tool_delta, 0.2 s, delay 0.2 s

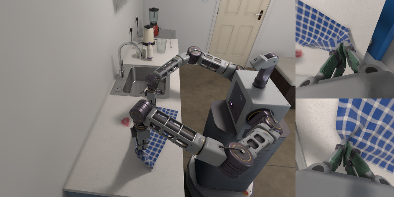R 30 885 989, 1 100 0, -28 0 -96, 4. L -29 736 532, 0 100 0, 32 0 -95, 4. Camera 1844, 0 64 77, 100 0 0

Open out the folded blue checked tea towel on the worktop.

R536488419500500488502 L530523482500500496496
